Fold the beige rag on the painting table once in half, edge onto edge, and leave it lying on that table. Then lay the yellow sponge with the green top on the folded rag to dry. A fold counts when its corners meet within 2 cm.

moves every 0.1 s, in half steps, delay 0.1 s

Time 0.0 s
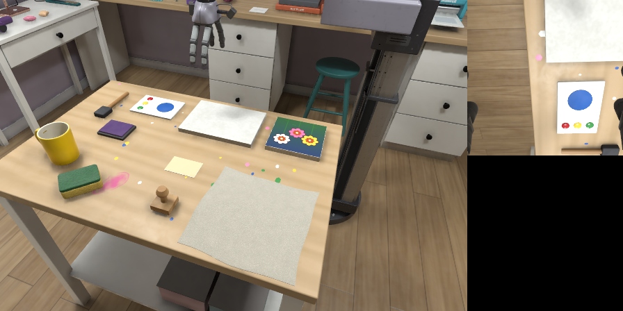C541 R481596484500600500467500406126t518426647i518574647m482574647r482426647e502534496

hold
R507500477500496498500t500502501i500497501m500497501r500503501
R520500442501492494500t500510503i500485504m500485504r500515504
R529500417501490492500t500505500i500496500m500496500r500504500
R532500411501488490500i500498499m500498499r500502499
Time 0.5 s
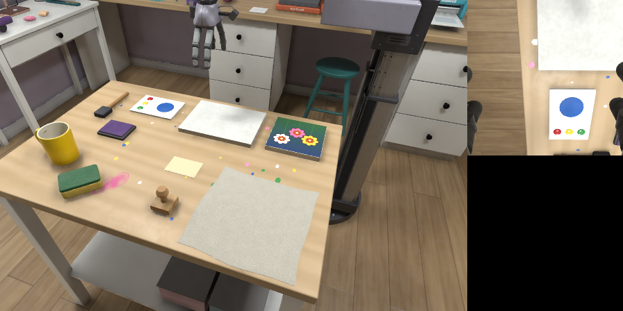C541 R483596476503600500470501405118t518432649i518566649m482566649r482434649e503534491

R529498413501488490500t500499498i500502497m500502497r500498497
R530498411501488490500t500502499i500499499m500499499r500501499
R530498411499488490500t500504499i500497499m500497499r500503499
R529498413499488490500t500503501i500497501m500497501r500503501
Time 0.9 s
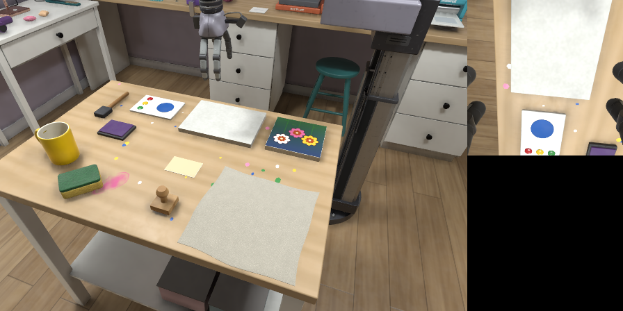C541 R490596458509600502479504402116t518433647i518566647m482566647r482434647e504534474

R529498415499488492500t500511502i500483503m500483503r500517503
R532498411499488492500t500501500i500498500m500498500r500502500
R532496411499488490500t500501499i500499499m500499499r500501499
R527496415499488490500t500500499i500502498m500502498r500498498
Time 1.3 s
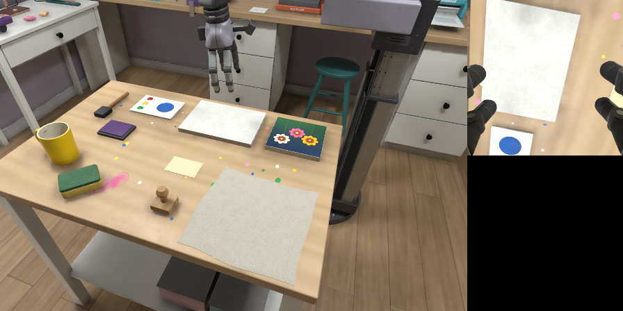C541 R497595439515599503488505401101t518440648i518557648m482557648r482443648e505534457

R527496415499490490500r500501499
R531496413497490490500t500504499i500497499m500497499r500503499
R532496411497488490500t500506500i500496500m500496500r500504500
R530496411497488490500i500496500m500496500r500504500
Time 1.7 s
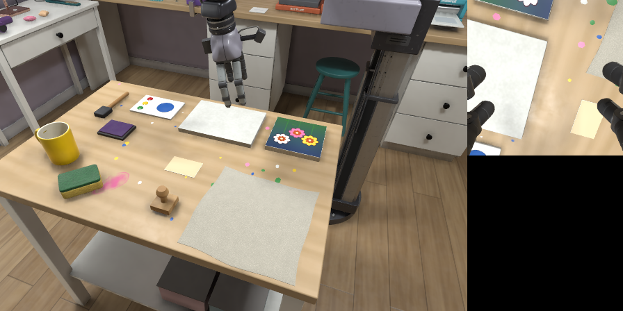C541 R503594421522597504496505400098t518442647i518557647m482557647r482443647e506534440

R529496413499488492500t500503500i500495500m500495500r500505500
R529496413497488490500t500502500i500495500m500495500r500505500
R532494411497488490500t500507500i500495500m500495500r500505500
R529494413497490490500t500503500i500495500m500495500r500505500
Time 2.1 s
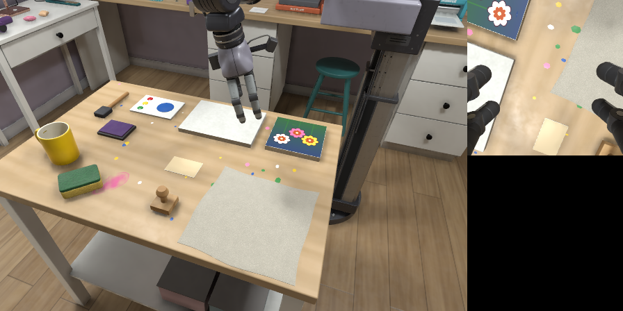C541 R510593403528596505505504400088t518447647i518551647m482551647r482449647e507534422

R529494413497490492500t500507500i500495500m500495500r500505500
R530494409497488490500t500502500i500495500m500495500r500505500
R530494411497488490500t500507500i500495500m500495500r500505500
R529494415497490490500t500502500i500495500m500495500r500505500
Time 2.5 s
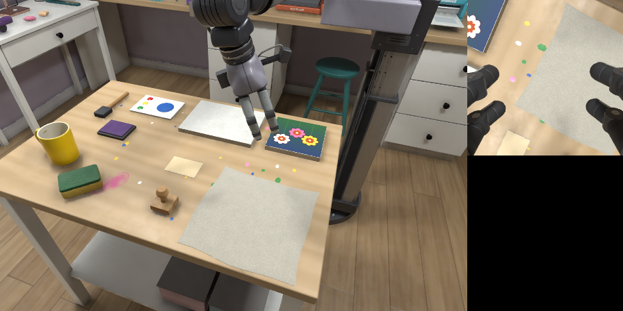C541 R516592384534594507514502401077t518453647i518546647m482546647r482454647e509534403

R529494415497490490500t500507500i500495500m500495500r500505500
R529492413495490489500t500503500i500495500m500495500r500505500
R529492413495490489500t500504500i500495500m500495500r500505500
R531492413497490490500t500505500i500495500m500495500r500505500
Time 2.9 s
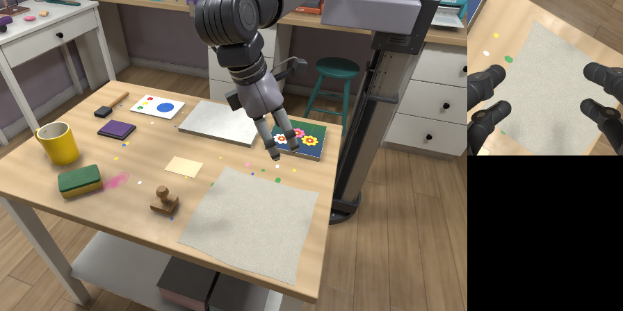C541 R522591366540591507521499402065t518459647i518540647m482540647r482460647e510534385

R532492411497488490500i500495500m500495500r500505500
R530492411495488489500t500505500i500495500m500495500r500505500
R529490413495490491500t500505500i500495500m500495500r500505500
R531490413495490491500t500505500i500495500m500495500r500505500
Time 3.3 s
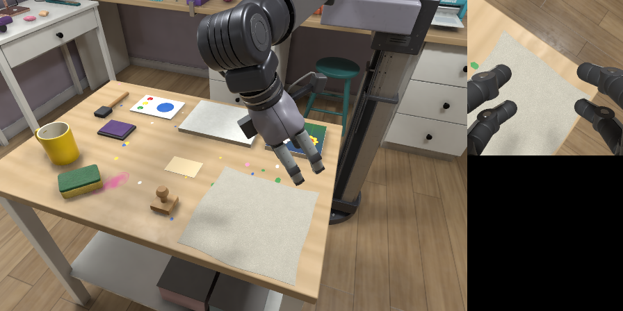C541 R529589348546588509529494405054t518464647i518535647m482535647r482465647e512535367

R529490413495490489500t500505500i500495500m500495500r500505500
R529492415495490489500t500505500i500495500m500495500r500505500
R520494436497494492500t500506498i500491498m500491498r500509498
R510498471t500515496i500479494m500479494r500521494
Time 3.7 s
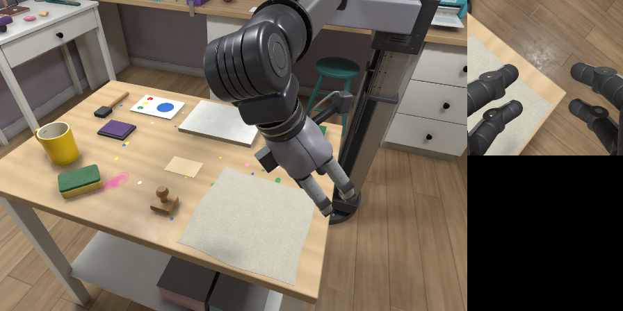C541 R535587330551585510536490407042t518471647i518529647m482529647r482471647e514534348

R503498494t500504499i500495499m500495499r500505499
R502498502498500500500t500497502i500505502m500505502r500495502
hold
R500500500
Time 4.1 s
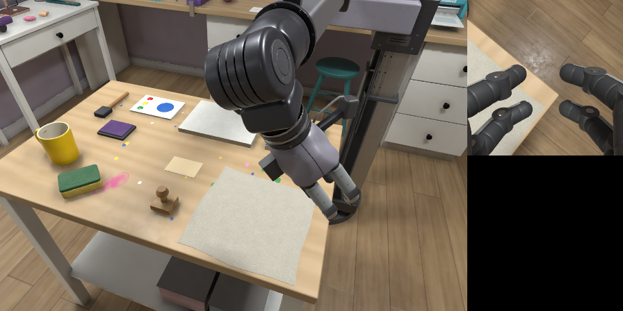C541 R536587328552585510536489407031t518475646i518523646m482523646r482477646e515534345

R500504500t500499500
R500512500e500510500
R500524500e500522498
R500536500e500536498
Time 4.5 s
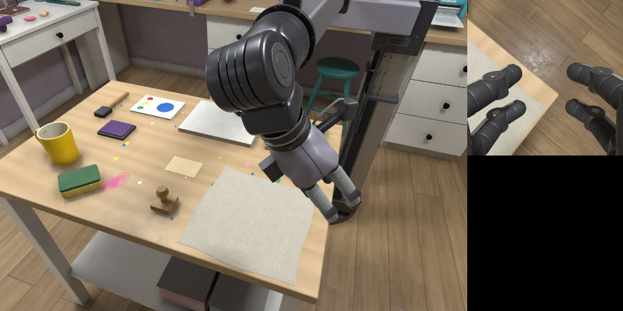C541 R536588328552585510536488407037t518473647i518527647m482527647r482473647e515535345

R500546500e502542500
R500556500e506546501
R500558500e506546501
R500556500e504546501
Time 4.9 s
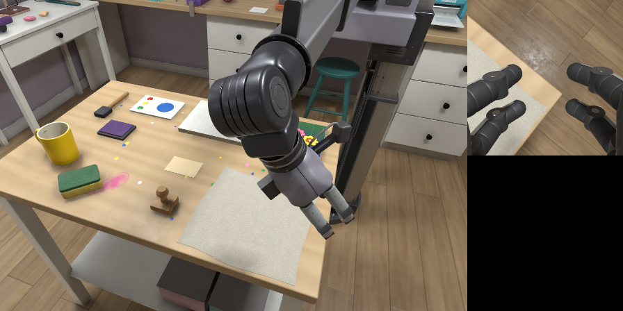C541 R536598328551585509536489407037t518473647i518527647m482527647r482473647e515544345

R498556500e502544500
R498554500e502546498
R500554500e500546500
R500556500e502546500
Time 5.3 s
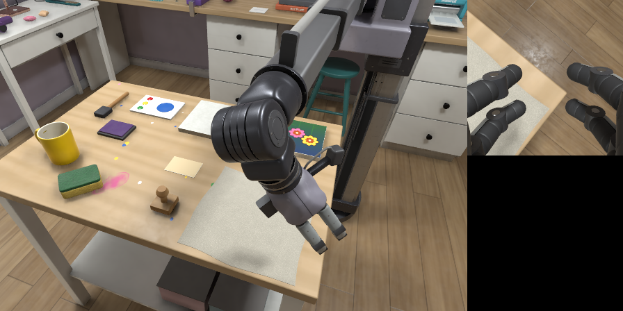C541 R536608328551586509536489407037t518473647i518527647m482527647r482473647e516554345

R500554500e502546500
R500556500e502546500
R500554500e502546500
R500554500e502544500
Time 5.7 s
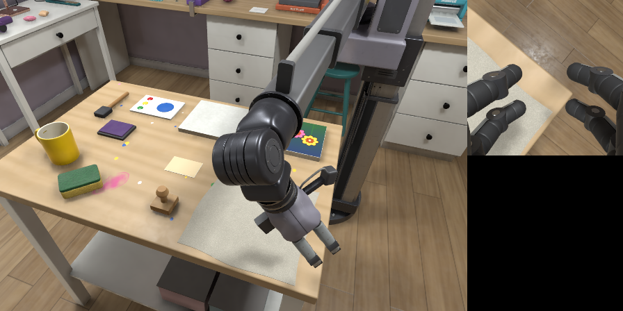C541 R536618328551586509536489407037t518473647i518527647m482527647r482473647e516564345

R500554500e502546500
R500556500e502546500
R500552500e500546500
R500542500e494546497
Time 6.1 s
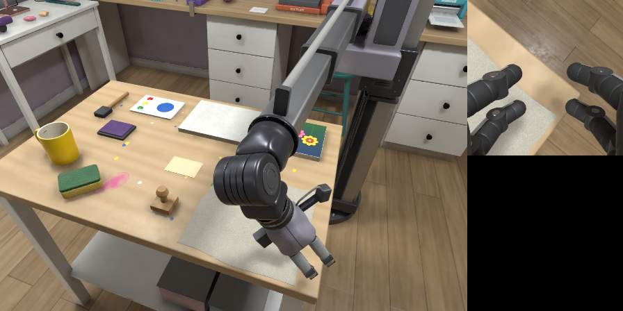C541 R536628328551586509536489407037t518473647i518527647m482527647r482473647e516574345

R500528500e494532499
hold
hold
hold
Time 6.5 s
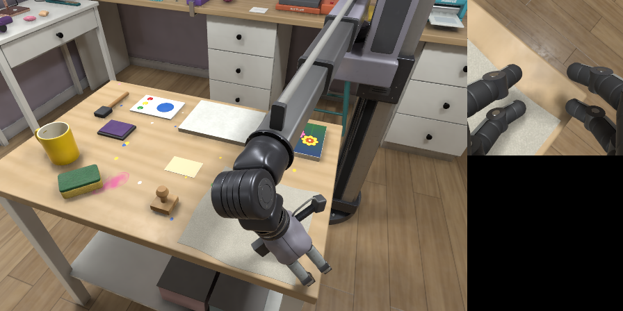C541 R536633328552585510536489407037t518473647i518527647m482527647r482473647e515581345

hold
R487510494507492511500
R477520489511486524500
R479528489506486533500
R488528496496492534500
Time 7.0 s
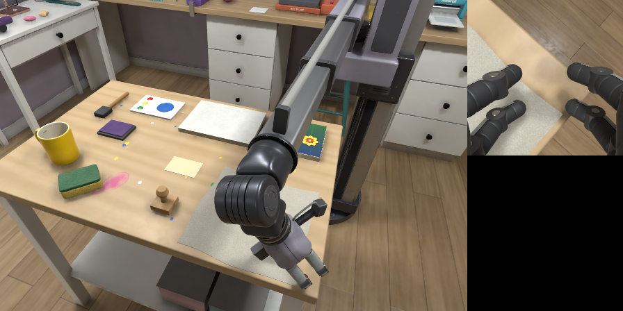C541 R534635327545588515541495409038t518473647i518527647m482527647r482473647e517580341

R498526502487496537500
R504522501485498534500
R504512502489500521500
hold
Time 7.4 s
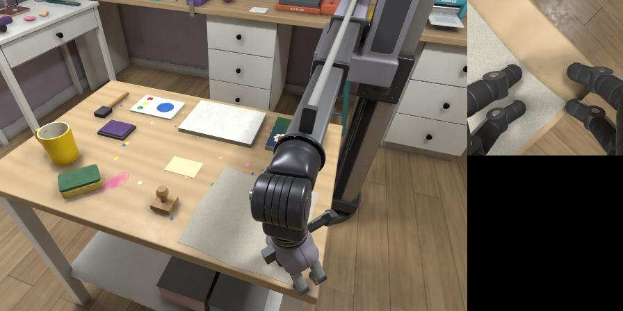C541 R532640327522597511545500411038t518473647i518527647m482527646r482473646e528580343

hold
hold
R498504500t500501499i500498499m500499500r500501500
R496504501502500500500t500506498i500490497m500491498r500508498
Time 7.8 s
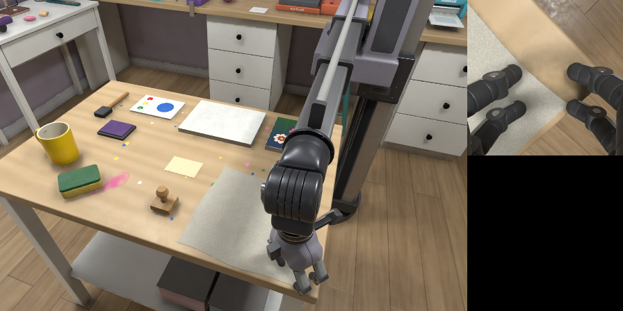C541 R532640327518598508545500411038t518473647i518527647m482527646r482474646e530580345

R496504503t500516495i500477492m500477493r500522493
R496502503502500500500t500518494i500474490m500472491r500526491
R497500506500502500500t500522491i500470486m500467486r500531486
R499498506t500518493i500478489m500476489r500523489
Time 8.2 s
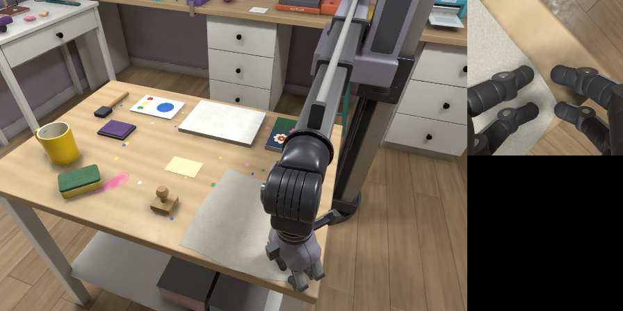C541 R531641328516598509545500411005t518487642i518508640m482511641r482491641e531581346

R498500504500500502500t500513495i500485494m500479491r500520491
R498502504t500493506i500513509m500512506r500488506
R498500504500500502500t500494504i500507506m500503503r500496504
R497500506t500502500i500497501m500493499r500506499
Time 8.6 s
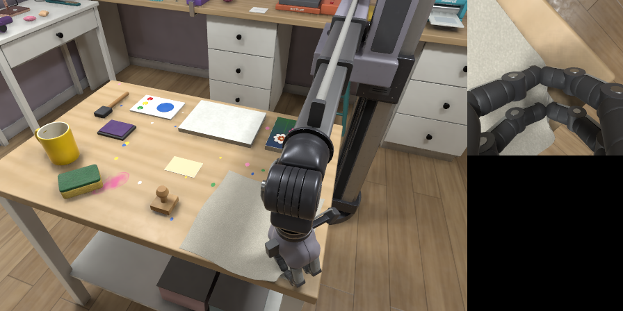C541 R531641329515598508545500411000t518491643i518503641m482508642r482493642e531580347

R498502504498500502500t500500501i500504502m500502503r500498503
R498502504498500504500t500506498i500493497m500495498r500505498
R498502504500500502500t500512495i500484492m500484493r500516492
Rt500515493i500479489m500480490r500519490
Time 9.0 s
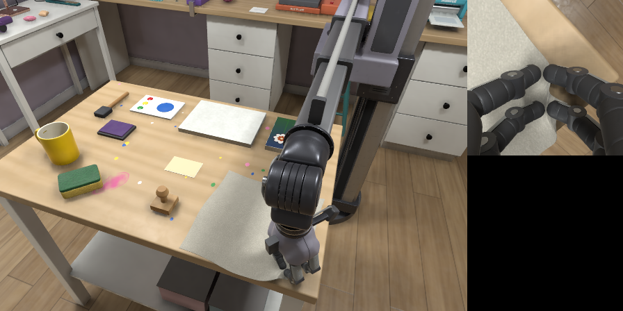C541 R531641330514599507545500411001t518490645i518507644m482509644r482492644e531580349

Rt500510496i500486493m500484493r500516493
Rt500496503i500509504m500504503r500496503
Rm500505504r500495504
R500500500503500494500t500496502m500506504r500494504
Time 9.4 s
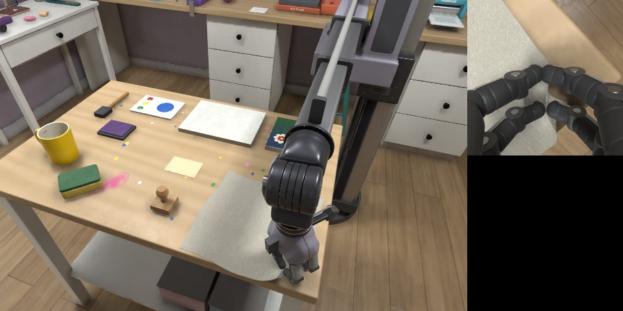C541 R531641330513599507545500411000t518491646i518506645m482509644r482492644e531580349

R500498500505500491500t500502500i500499501m500504503r500497503
R500500500505500491500t500505500i500496500m500499502r500501502
Ri500495500r500502502
Rt500505500i500495500m500498502r500502501
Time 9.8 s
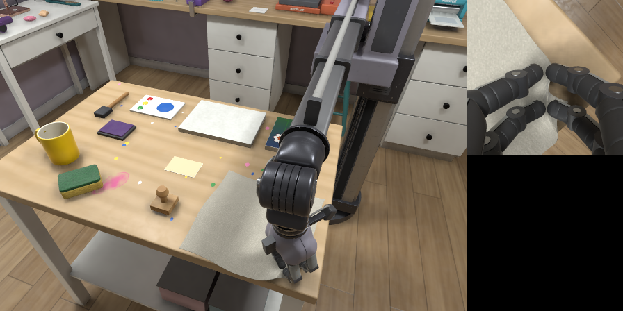C541 R530640330517598509545500411000t518492647i518508647m482509645r482492646e529580348

R502500500502500496500t500505500i500495500m500503501r500498501
R502496502504500484500t500506500i500494500
R499488506506502471500t500503499i500496498m500500501r500501500
R497482508501502464500t500510494i500484492m500487495r500513495
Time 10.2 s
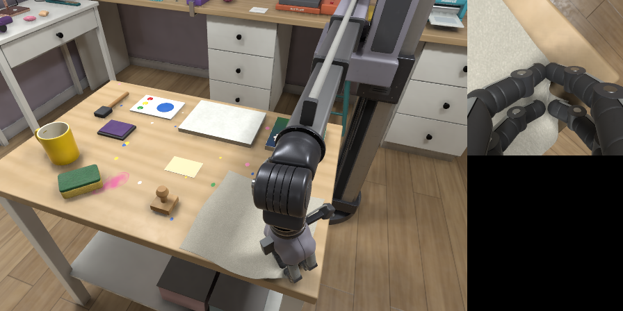C541 R531640330523597510545499410000t518495648i518507649m482510646r482492646e528580347

R497478510492502465500t500521487i500470481m500472485r500527485
R498480512483504472500t500530480i500458469m500461473r500538473
R496482512477506479500t500531479i500457466m500459470r500540470
R499486510469508488500
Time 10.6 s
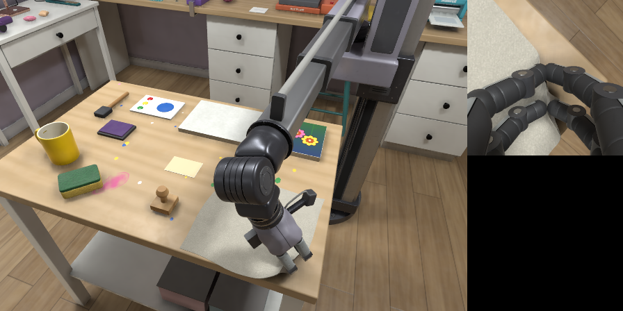C541 R531636332544590503541483410000t518496646i518506647m482509646r482494646e515581352

R497488510467508494500
R499490510466508502500
R499492506467508508500
R499496506470510512500
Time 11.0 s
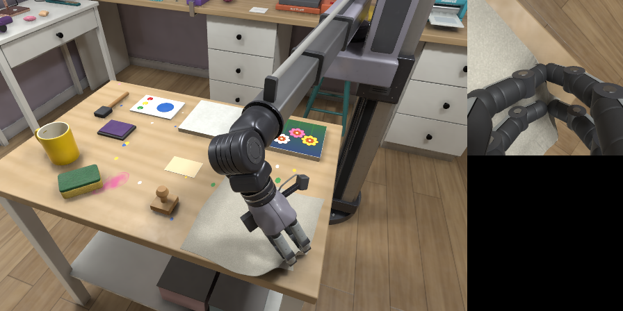C541 R530634333546586479535461415000t518497646i518506647m482509646r482494646e513580366

R501496506474510515500m500458470
R501498504485506510500
hold
hold
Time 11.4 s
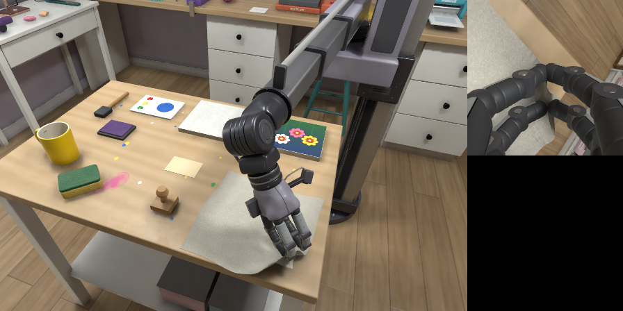C541 R530633334538585464534451420000t518497646i518506647m482510646r482494646e519580378

hold
R500500500
R500498502498502500500
R503486510487510494500
R508474519477518491500
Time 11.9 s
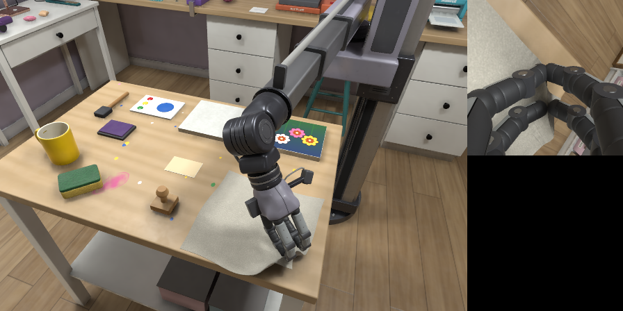C541 R530632334537585462533450420000t518497646i518506647m482510646r482494646e519580378

R511468526473524490500
R513468526473526492500
R515468528474528495500
R517468528476530497500
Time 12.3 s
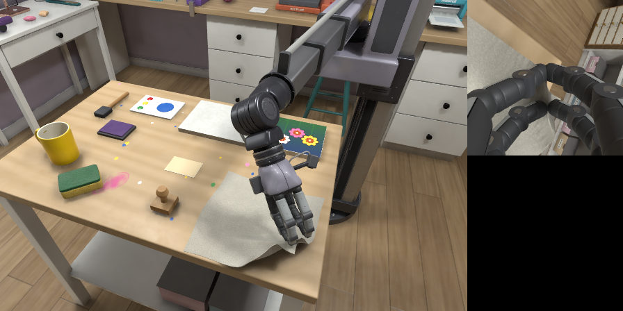C541 R532626338534573441516434427000t518497646i518506647m482510646r482494645e523580394

R518470531480534497500
R520472533482536496500
R520474533487536494500
R522478533489534491500
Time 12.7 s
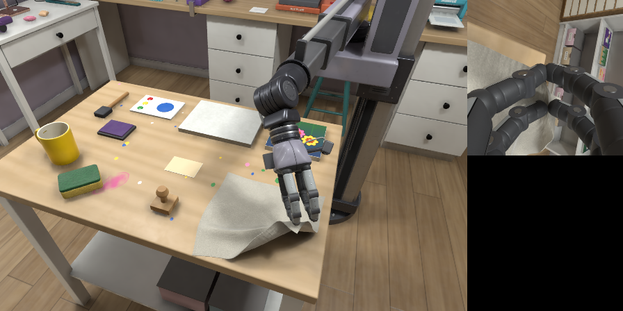C541 R536620344519563425497424435000t518497646i518506647m482510646r482494645e534581411

R522484535492532485500
R520490535495530479500
R520494535499528474500
R520496533502524470500
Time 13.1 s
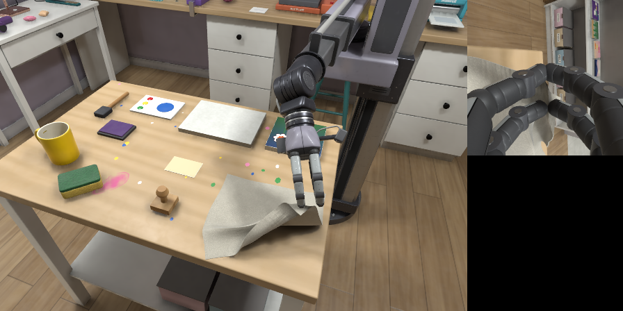C541 R540616351508558419474423442000t518497646i518506647m482510646r482494645e545581423

R518502531506522469500
R518508531508522469500
R518512529510522471500
R517516528512522471500
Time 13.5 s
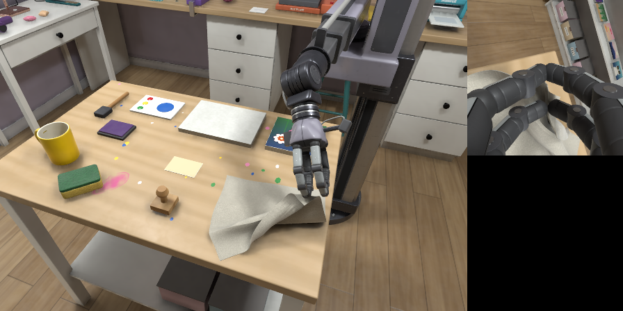C541 R544617358508560420448434445000t518497646i518506647m482510646r482494645e549580429

R515520526514520472500
R515522526516520472500
R515524524518520472500
R515524524522520473500
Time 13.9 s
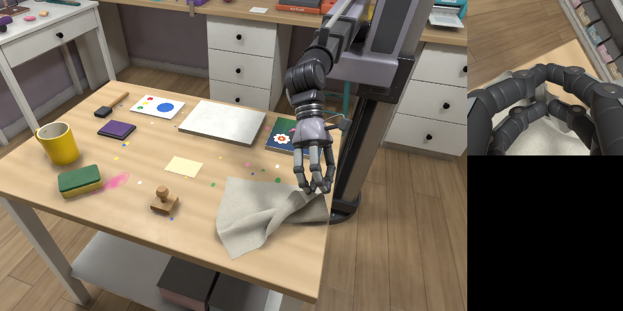C541 R547621364509566426428453449000t518497646i518506647m482510646r482494646e552581432

R513528522523520477500
R514526520523518479500
R508518513514512486500
hold
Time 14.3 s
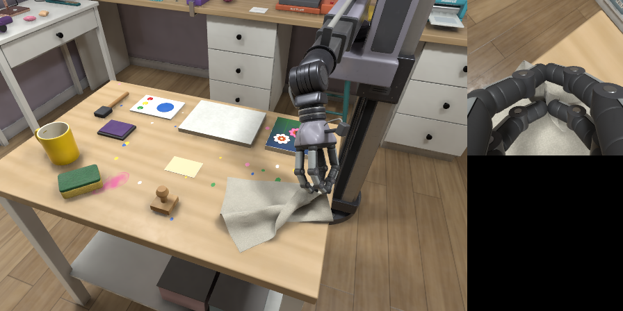C541 R550627369511575435415473454000t518497646i518506647m482509646r482494646e553580431

hold
hold
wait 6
R513502524503492494500
R524504547505486491500
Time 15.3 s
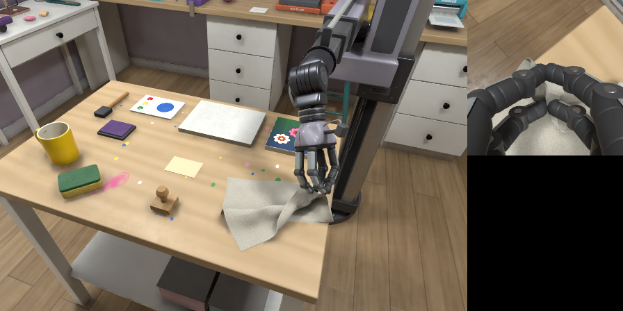C541 R550627369512576436415474454000t518497646i518506647m482509646r482494646e553581431

R525510554511482489500
R522518545519482490500
R518528531527484497500
R514530520528488502500
